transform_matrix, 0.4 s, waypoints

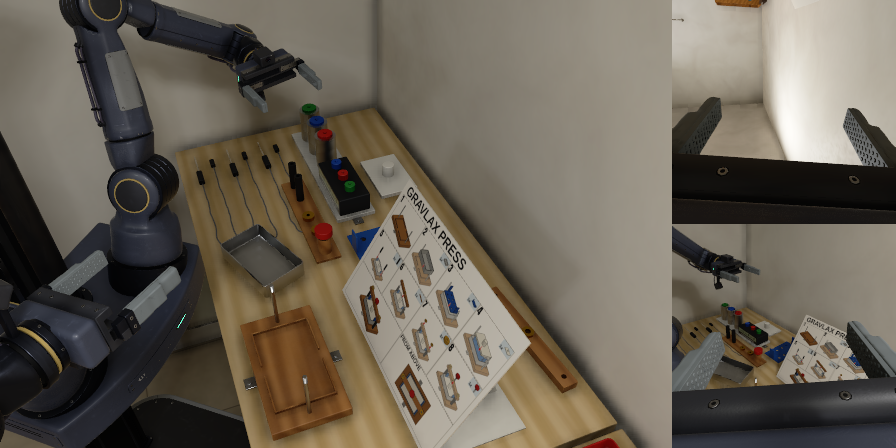R 357 -174 497, 14 99 -7, 97 -13 19, 110. L 308 390 407, 79 -60 -7, 61 79 6, 110. Base. Camera 765 -543 993, -28 69 -67, 94 34 -5
right matrix: -0.178 0.974 0.142 0.357 0.095 -0.127 0.987 -0.174 0.979 0.190 -0.070 0.497; gripper: 0.110
left matrix: -0.022 0.608 0.794 0.308 0.088 0.792 -0.604 0.390 -0.996 0.056 -0.071 0.407; gripper: 0.110
base: 0.000 0.000 0.000

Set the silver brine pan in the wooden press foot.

right matrix: -0.179 0.974 0.142 0.357 0.095 -0.126 0.987 -0.174 0.979 0.190 -0.070 0.497
left matrix: -0.021 0.607 0.794 0.308 0.088 0.792 -0.604 0.390 -0.996 0.057 -0.070 0.407
base: 0.003 0.000 -0.024
